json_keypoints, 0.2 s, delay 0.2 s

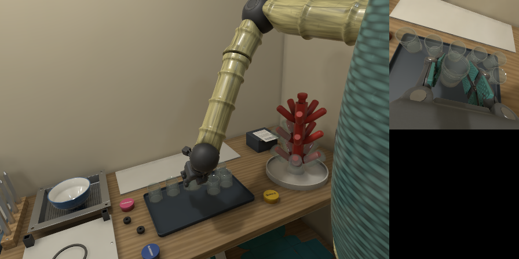R 690 -56 114, 61 -27 -74, -39 -92 1, 51. Camera 72 430 673, 70 -58 -42, -67 -74 -9
{"arm": {"points": [616.5, -24.0, 202.8, 704.0, -23.6, 113.3, 676.3, -88.8, 114.0]}}

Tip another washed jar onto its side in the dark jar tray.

{"arm": {"points": [644.8, -26.3, 213.1, 701.8, -16.5, 103.7, 680.3, -73.1, 104.2]}}
